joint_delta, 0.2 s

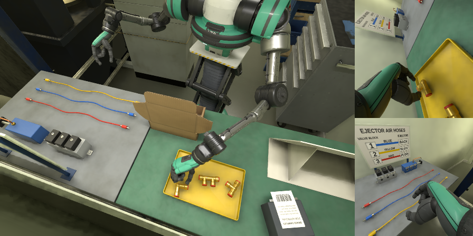R joints -17 41 40 127 53 -74 52, 418 -421 199, 37 44 -82, 77 -64 0, 25, tips 15 19 125, 15 74 126, 6 43 74, -10 41 66, -21 39 59. L joints 48 28 -39 69 53 -48 -59, 673 197 59, 50 24 -83, -43 90 0, 19, tips 15 -23 125, 15 -71 126, 6 -44 74, -10 -40 66, -21 -39 60. Torso joints 343. Base. Camera 817 303 783, -44 -33 -84, -55 83 -3

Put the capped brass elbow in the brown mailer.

R499500501501500499500499t500500500i500500500m500501499r500500499l499501499 L524456489424463548497499t500500500i500500500m500500500r500500500l500500500 B500500500
